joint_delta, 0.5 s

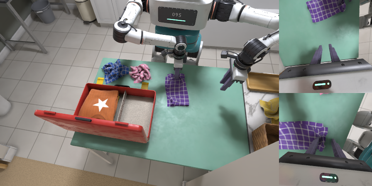R joints 98 2 -103 109 -86 75 6, 297 54 15, 0 1 -100, -98 -17 0, 53. L joints 110 68 -95 109 106 -94 -41, 416 304 152, 2 -13 -99, -99 -11 0, 30. Torso joints 285. Base. Camera 979 109 932, -46 -23 -86, -29 95 -9

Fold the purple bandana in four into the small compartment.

R521502510507523503500500 L499500500500499501500500 B500500500
